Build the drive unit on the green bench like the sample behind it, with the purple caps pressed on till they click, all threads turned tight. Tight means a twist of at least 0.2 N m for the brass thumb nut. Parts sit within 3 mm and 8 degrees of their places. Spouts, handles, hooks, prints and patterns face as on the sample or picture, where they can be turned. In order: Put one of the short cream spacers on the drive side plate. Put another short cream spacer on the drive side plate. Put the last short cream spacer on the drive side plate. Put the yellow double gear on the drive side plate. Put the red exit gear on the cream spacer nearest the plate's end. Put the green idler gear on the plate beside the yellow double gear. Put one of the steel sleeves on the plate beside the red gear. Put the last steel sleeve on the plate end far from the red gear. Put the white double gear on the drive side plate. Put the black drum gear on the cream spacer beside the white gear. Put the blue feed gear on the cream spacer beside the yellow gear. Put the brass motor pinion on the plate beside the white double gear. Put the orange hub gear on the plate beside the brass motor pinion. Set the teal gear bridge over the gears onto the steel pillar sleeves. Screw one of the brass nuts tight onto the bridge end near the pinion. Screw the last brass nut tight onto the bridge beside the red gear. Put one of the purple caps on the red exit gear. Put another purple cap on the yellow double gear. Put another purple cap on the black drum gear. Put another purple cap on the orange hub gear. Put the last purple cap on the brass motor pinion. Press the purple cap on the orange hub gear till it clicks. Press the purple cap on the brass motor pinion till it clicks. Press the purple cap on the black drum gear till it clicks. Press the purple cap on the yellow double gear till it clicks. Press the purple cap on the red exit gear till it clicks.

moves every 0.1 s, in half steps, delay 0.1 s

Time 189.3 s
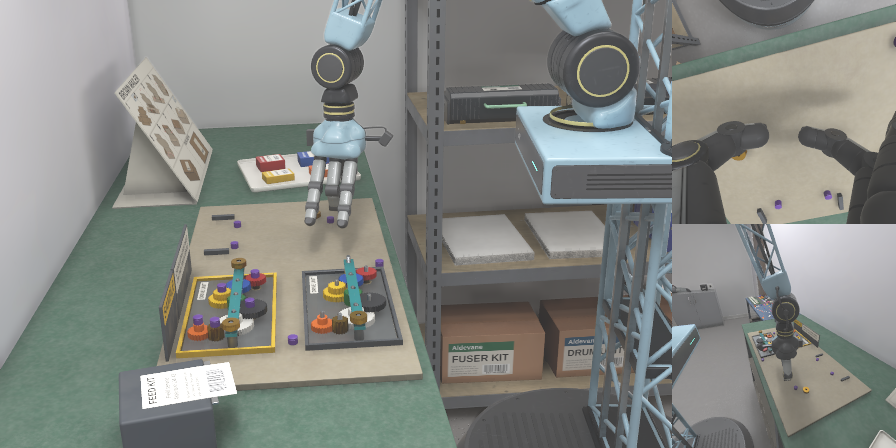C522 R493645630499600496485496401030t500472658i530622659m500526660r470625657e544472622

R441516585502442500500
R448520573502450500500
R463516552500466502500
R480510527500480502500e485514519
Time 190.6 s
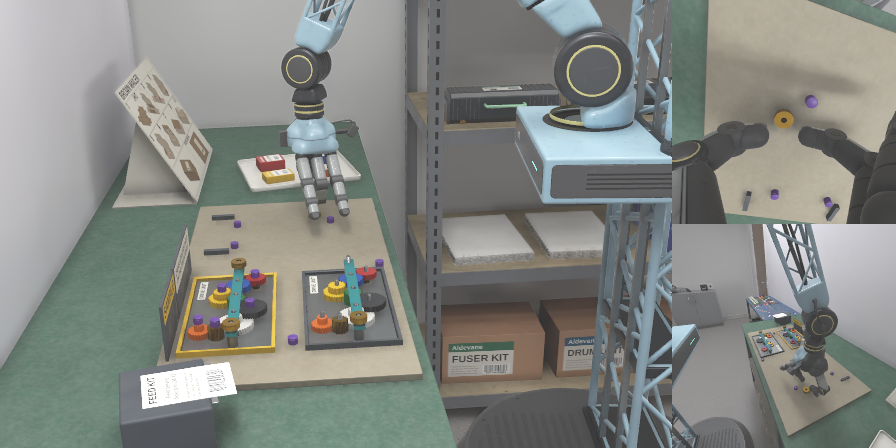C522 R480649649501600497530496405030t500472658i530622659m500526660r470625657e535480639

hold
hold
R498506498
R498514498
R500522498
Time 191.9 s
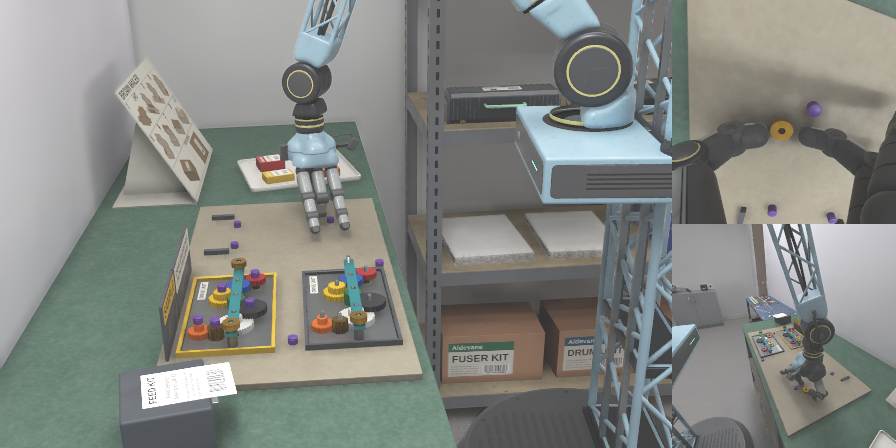C522 R480656648501600497530496405030t500472658i530622659m500526660r470625657e530484640

Rt500504500i500502498m500497500
Rt500505500m500496500
Rm500496500
Rt500504500i500503497m500496500
Rm500496500
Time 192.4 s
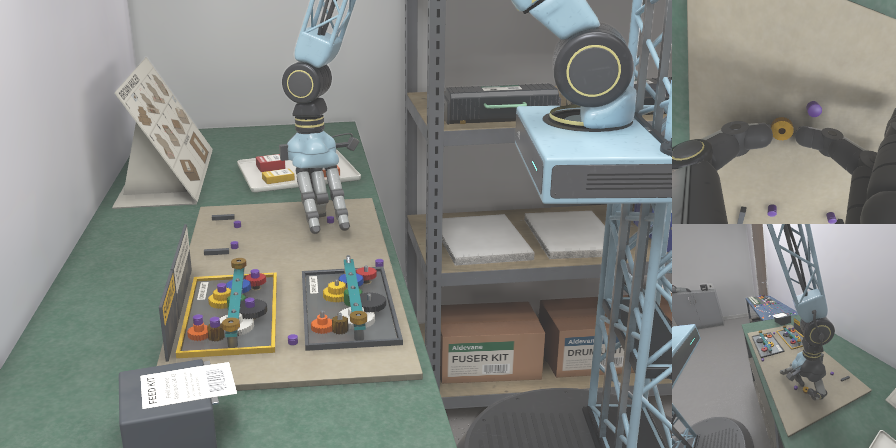C522 R480656648501600497530496405023t500476658i530621660m500522660r470625657e530484640

Rt500503500m500496500
Rt500503500m500496501
Rt500499500m500499500
Rt500501498i500501499m500497498r500497503
Ri500498502r500494505
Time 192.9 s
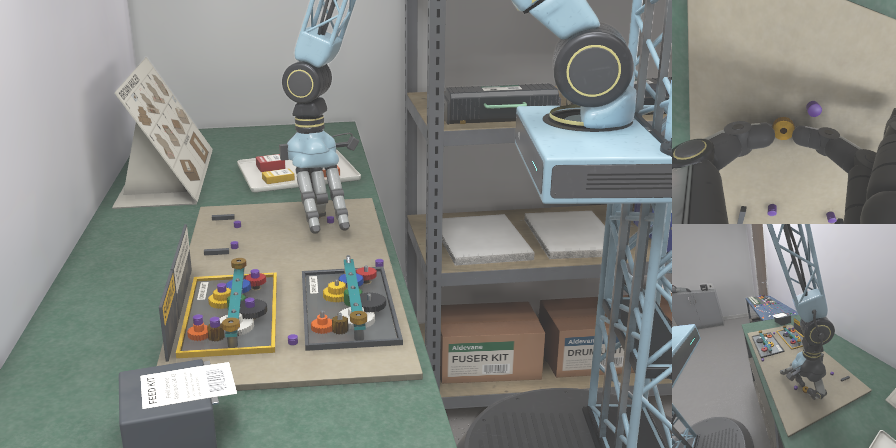C522 R480656648501600497530497405018t500478658i530621661m500519661r470625657e530484640

R500498500t500503499i500496503m500496498r500492506
R500490500i500496503r500493505
R502480494500498500500r500492506
R505470482500492500500i500495503r500492505
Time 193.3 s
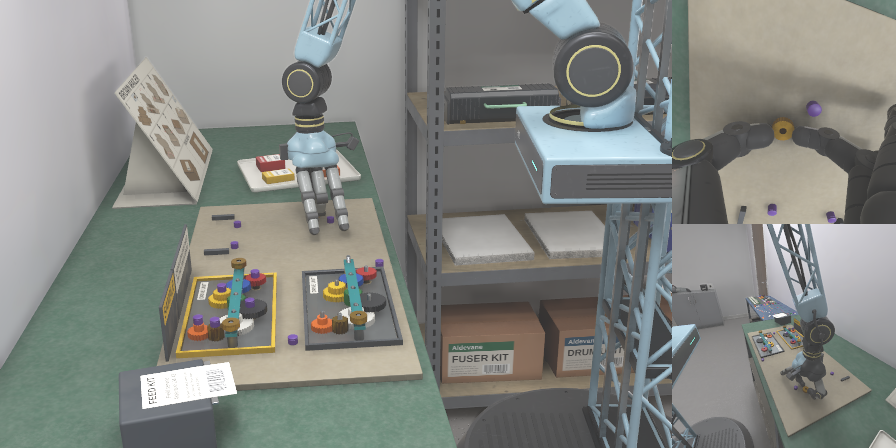C522 R480656648501600497530496405018t500477658i530616664m500519660r470616664e530484640

R510462461500482500500i500495503r500492505
R516458435500472500500i500495503r500494504
R521456413500462500500i500494504
R528460395500454498500
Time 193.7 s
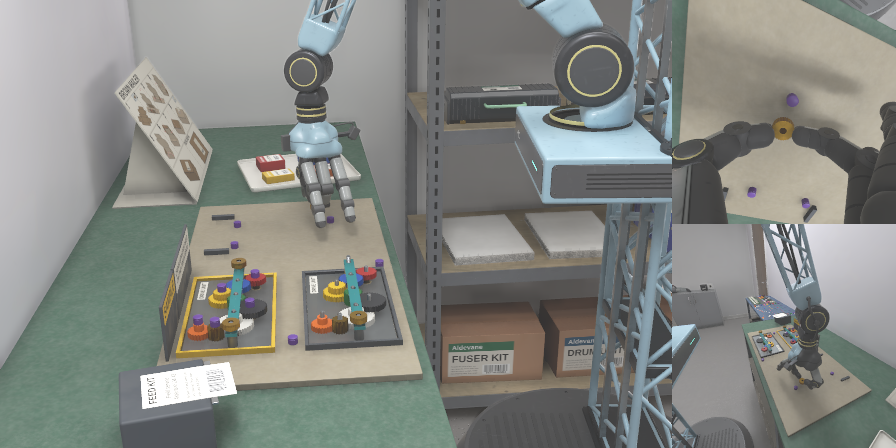C522 R482648640501600497541497409018t500478658i530611668m500519660r470608669e537478635

R529466385500450498500e535474448
R531476384500448500500e529480450
R529484383498448500500e521486455
R531492386498450498500
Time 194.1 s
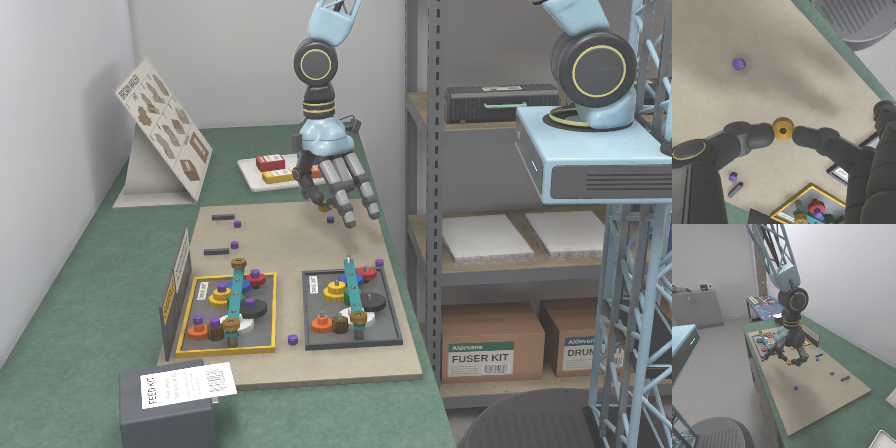C522 R488641617502600498571497429018t500478658i530606671m500519660r470606671e544473625

R529498385498450500500
R529500383498450500500
R528502391500452500500
R526504403500456500500
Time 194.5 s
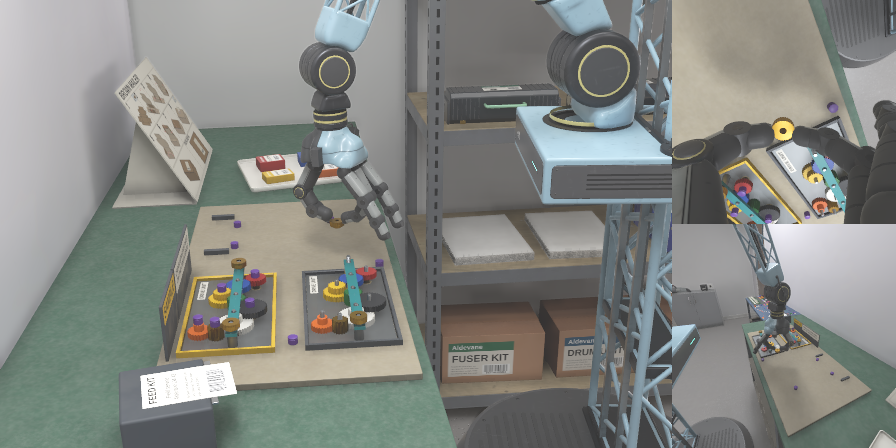C522 R495640592503600499592497460018t500478658i530606671m500519660r470606671e546472616

R520506425498466500500
R513506451498478498500
R507506474498488498500
hold
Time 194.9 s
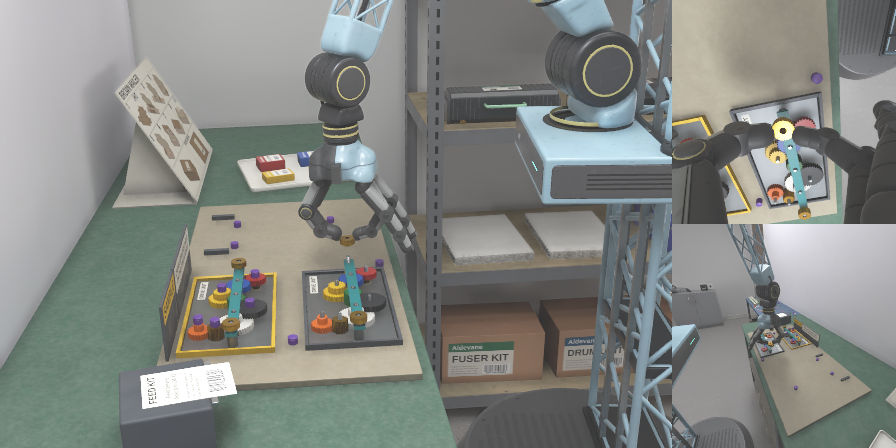C522 R499641576503600500599497485018t500478658i530606671m500519660r470606671e545473609

R502500498
hold
hold
R498506500500480500500
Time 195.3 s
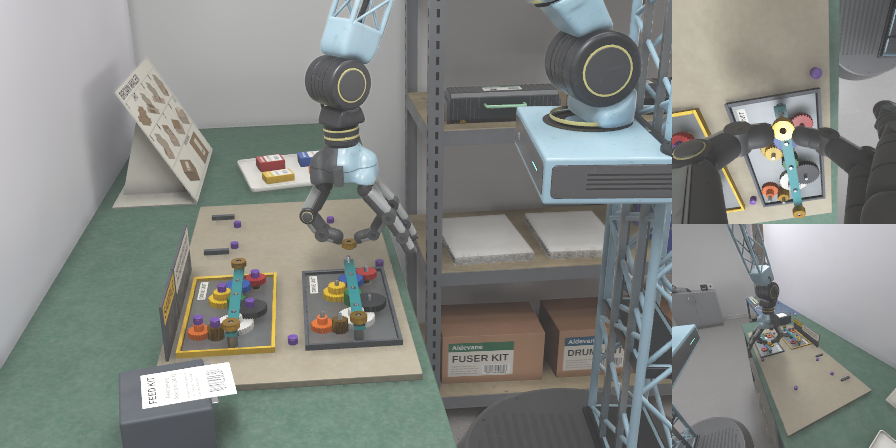C522 R499642575504600499599496487018t500478658i530606671m500519660r470606671e544473609

R498514502500460502500e486508501
R498516502500452502500e484510503
R500512500500450500500e484510507
R500510500500450500500
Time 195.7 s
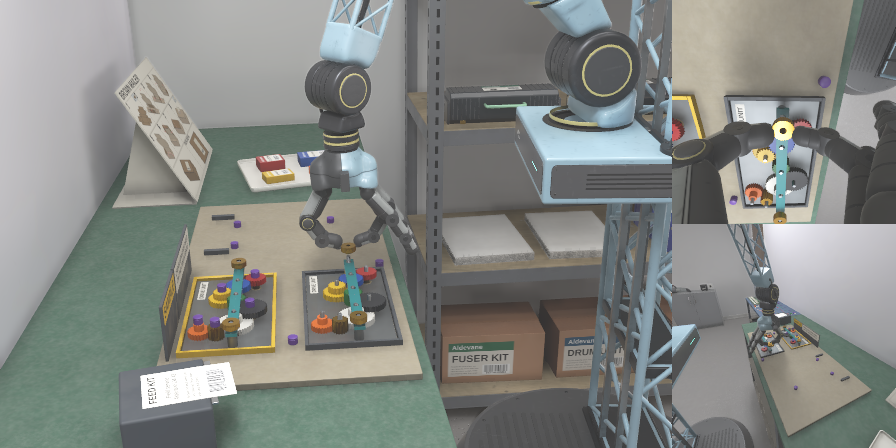C522 R499644575503600500599497510018t500478658i530606671m500519660r470606671e542475609

R500510500500454500500
R500508500500472500500e483510521
R500506500e485508519
R500508500e489506509
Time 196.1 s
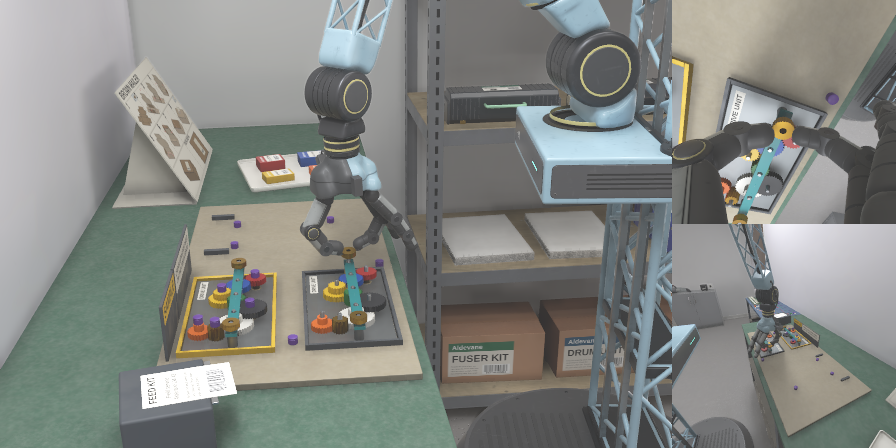C522 R499646575503600502592496540018t500478658i530606671m500519660r470606671e538477612

R502508500498500500500e494504502
Re498502500
R500500500500500500500
hold
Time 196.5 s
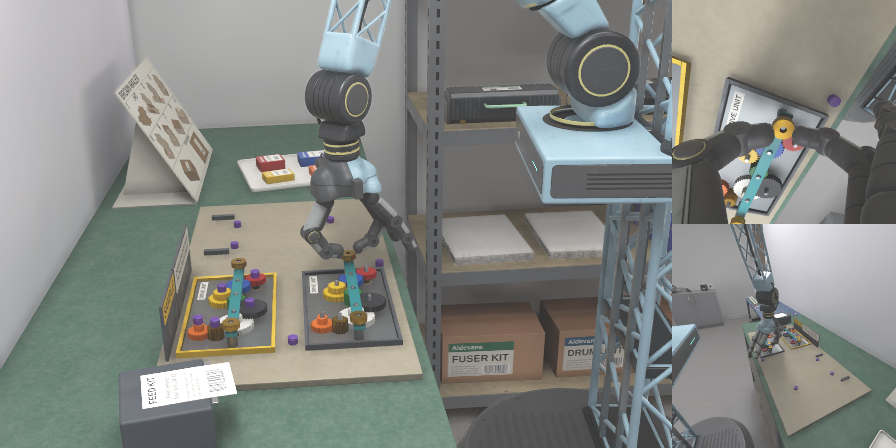C522 R499648575503600501591497540018t500478658i530606671m500519660r470606671e537478613

hold
R500500500500522498500
R500502500502550494500
R500502500502578492500
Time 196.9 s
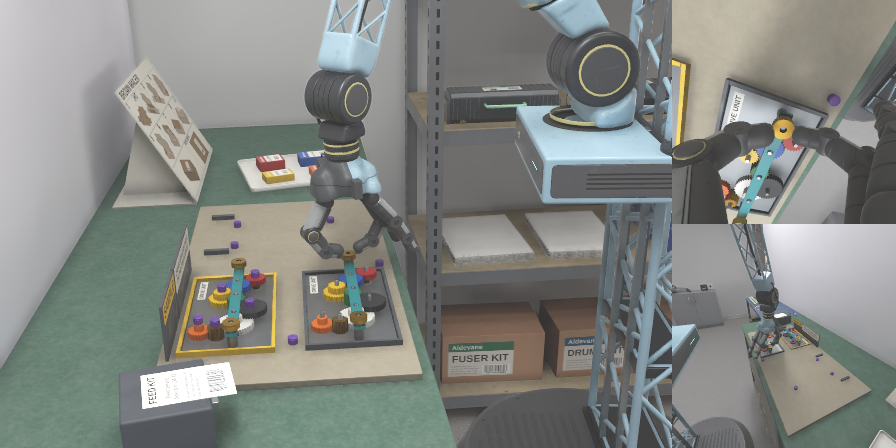C522 R499648575504600501594496535018t500478658i530606671m500519660r470606671e537478613

R500502500500598492500
R500502502500610496500
R502500502500612498500
R502500500500612500500e520490469
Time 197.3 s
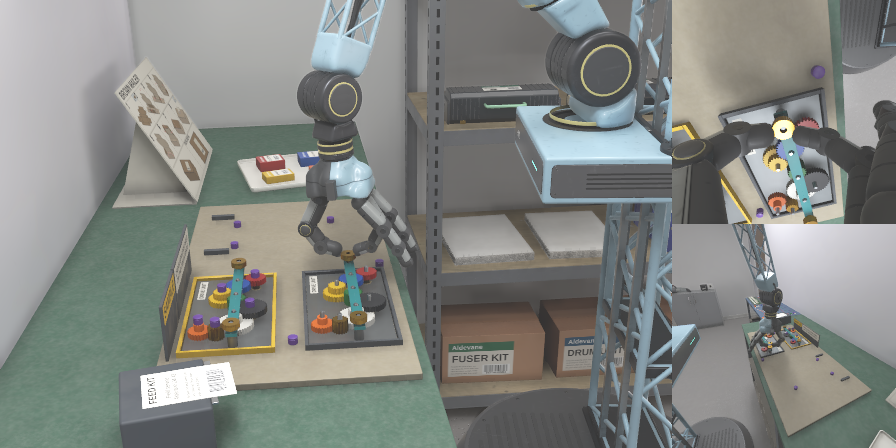C522 R499648575508600497595492469018t500478658i530606671m500519660r470606671e537478610

R502500500500610500500
R502502500500610500500
R502502500500612500500
R502500500500612500500
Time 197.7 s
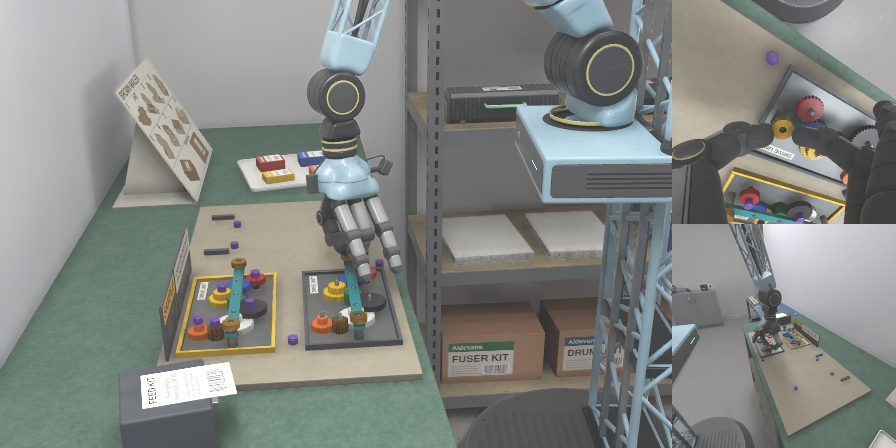C522 R498648574503600492543491410018t500477658i530606671m500519660r470606671e542476604

R504502500500610500500e529496446
R502502498500610500500
R502500498502610500500
R502502498502606500500
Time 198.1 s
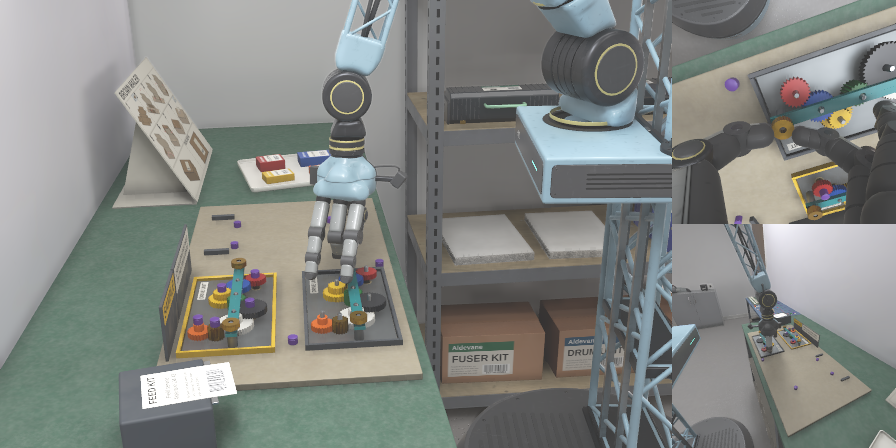C522 R498648574497600491463491407018t500477658i530606671m500518660r470606671e547474593

R502502498500600500500
R502500498500596502500
R502500498502594502500
R500502496502592500500
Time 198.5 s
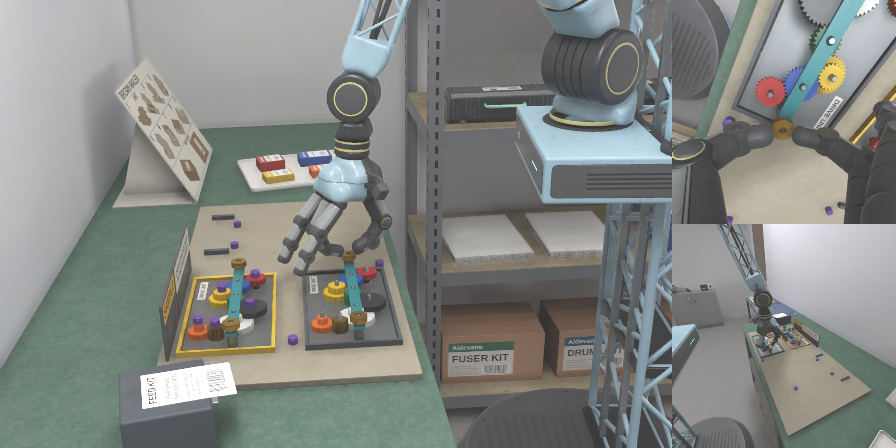C522 R498648575492600496410491457018t500477658i530606671m500518660r470606671e553475581

R500502498502594500500
R500500500502596502500e539526414
R500500500502596502500
R500502500500596502500
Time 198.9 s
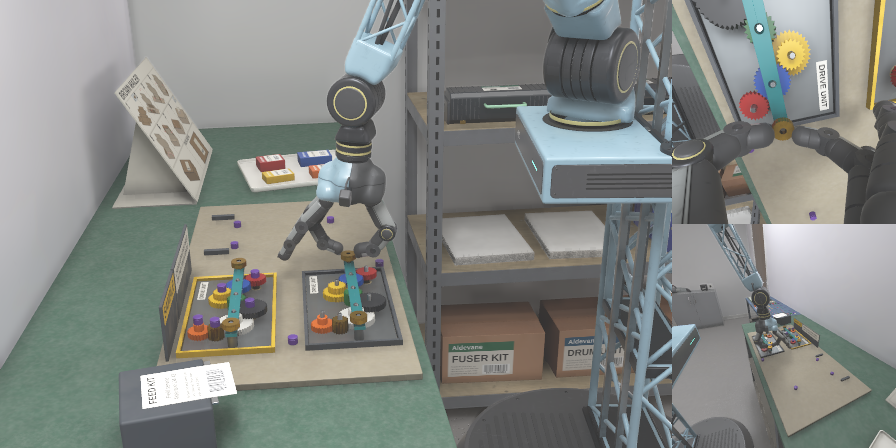C522 R499648574492600502404492525018t500478658i530606671m500519660r470606671e561479565

R500502500500594502500e537542418
R500502500502592500500
R500502500502592500500
R500502500502592502500
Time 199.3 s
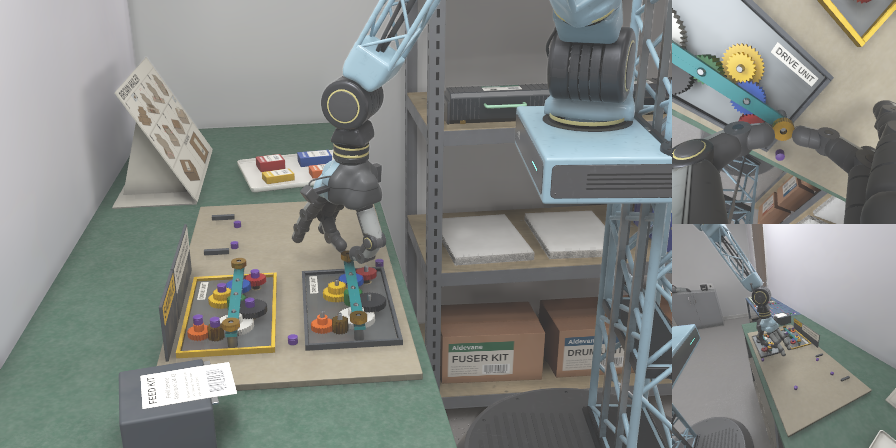C522 R499648574495600506442492581018t500478658i530606671m500519660r470606671e568487548

R500500502502592502500
R500502502500594500500
R500502502500596500500e511552447
R500502500500586500500
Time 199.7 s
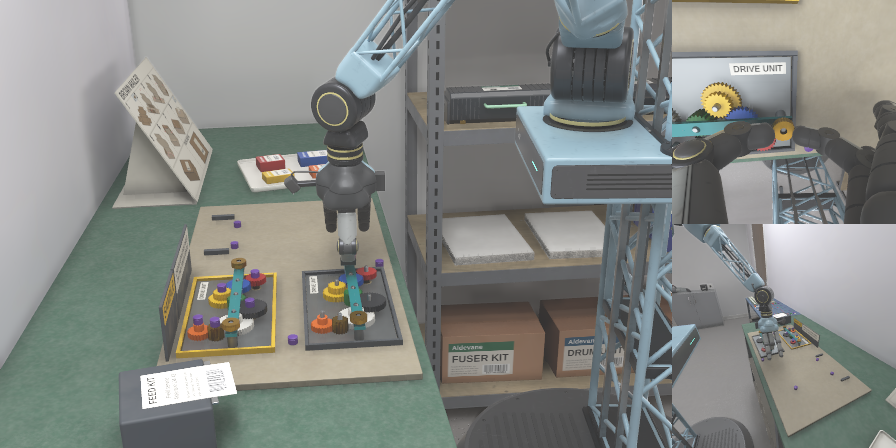C522 R499648574501600508507492599018t500478658i530606671m500519660r470606671e572496536

R500502500502568500500
R500502500500544500500
hold
hold
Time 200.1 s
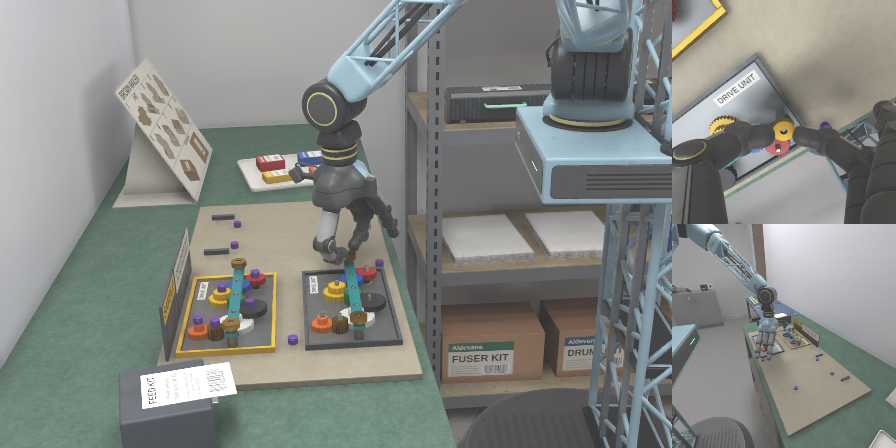C522 R499648574505600507555491583018t500478658i530606671m500519660r470606671e573504529

R502500500m500495498r500499500
R502500500500496500500t500501500m500497499
R502500500500488500500t500500499m500501500r500501500
R500500500500470500500t500499500r500501500e502490506
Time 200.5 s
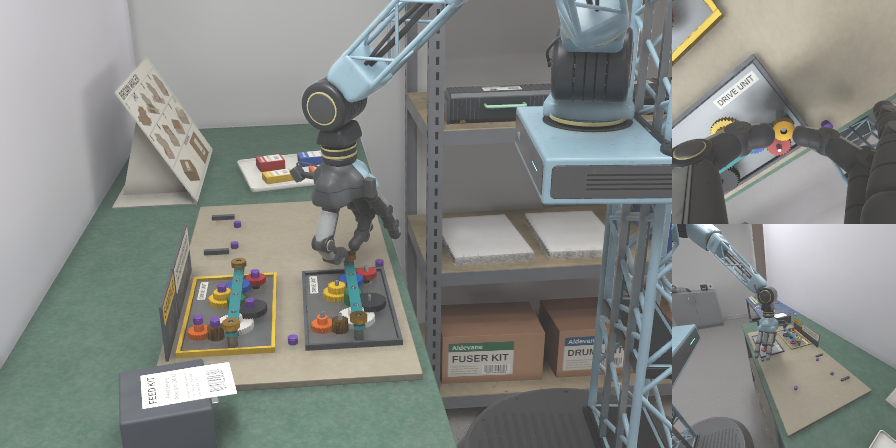C522 R499648574505600507555492583018t500478658i530606671m500519660r470605671e573504529

R500500502500450500500
R500498502500430500500t500498500i500501499m500502500r500501499
R500498502500414500500t500497500i500505497m500503500r500505497
R500498500500406500500t500497500i500508495m500503500r500507495e491456546
